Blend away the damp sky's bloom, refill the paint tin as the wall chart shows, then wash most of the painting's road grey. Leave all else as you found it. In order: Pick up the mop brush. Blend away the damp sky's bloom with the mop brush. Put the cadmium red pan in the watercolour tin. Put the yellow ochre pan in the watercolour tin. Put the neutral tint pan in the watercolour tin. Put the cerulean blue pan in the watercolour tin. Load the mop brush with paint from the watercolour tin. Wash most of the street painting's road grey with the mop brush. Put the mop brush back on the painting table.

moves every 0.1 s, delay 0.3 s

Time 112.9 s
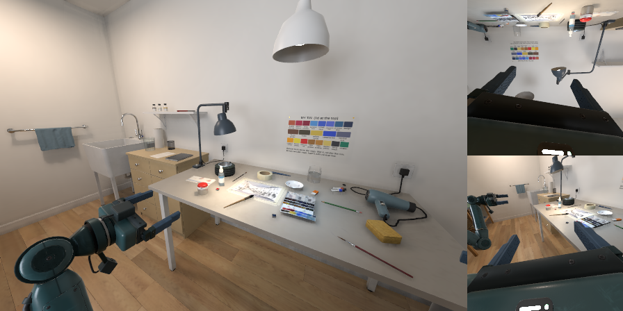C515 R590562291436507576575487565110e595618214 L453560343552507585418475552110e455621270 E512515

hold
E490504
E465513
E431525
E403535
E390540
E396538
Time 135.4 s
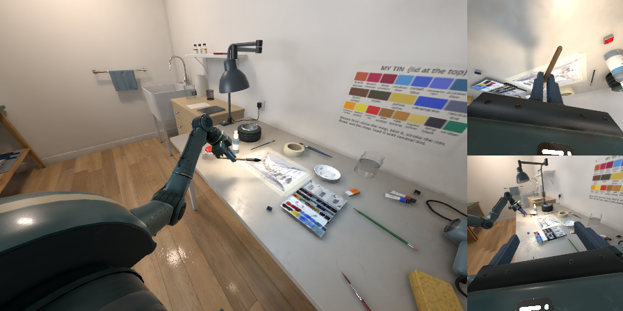C533 R608554258466507594593487535110e587610184 L501597390553583517501479598008e454591319 E532533

B499511448
B500513442
B500514437
B500515431
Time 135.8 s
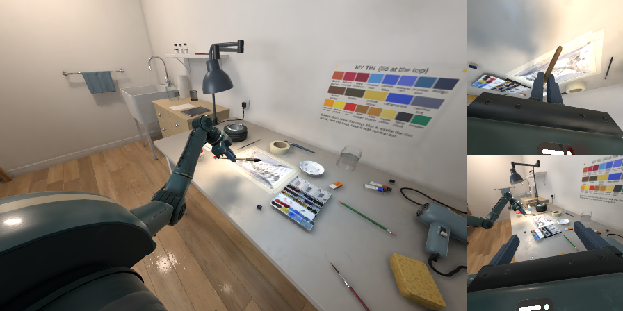C533 R608554258466507594593487535110e587610184 L501597390553583517501480598008e454591319 E532533

B499516427
B499517424
B500517421
B500517419
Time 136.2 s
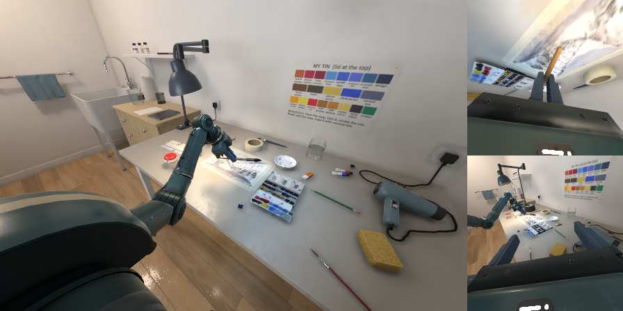C533 R608554258466507594593487535110e587610184 L502597390553583516502480598008e455590319 E532533

B500518418
B500518418
B500518419
B500517422
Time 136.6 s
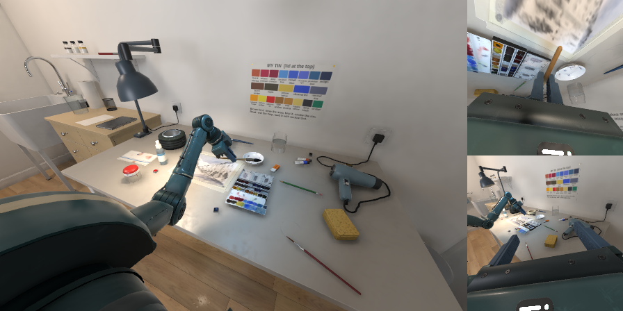C533 R608554258466507594593487535110e587610184 L502597390553583516502480598008e454590319 E532533

B500517424
B500516427
B499515432
B499513438
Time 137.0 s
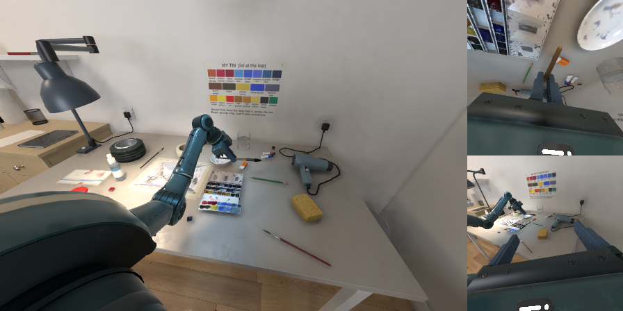C533 R608554258466507594593487535110e587610184 L502597390553583516502480598008e454590319 E532533

B499512443
B500511450
B500510457
B500508465
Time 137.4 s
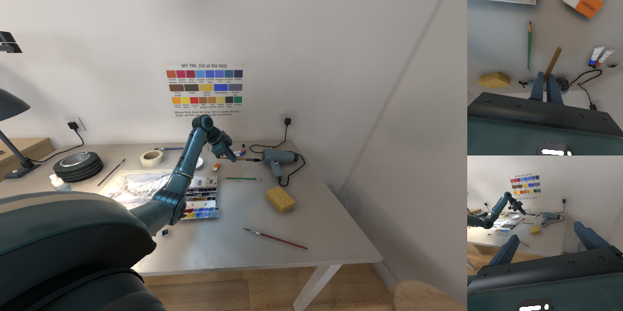C533 R608554258466507594593487535110e587610184 L502597390553583517502480598008e455590319 E532533

B500506472
B500504481
B499502489
hold
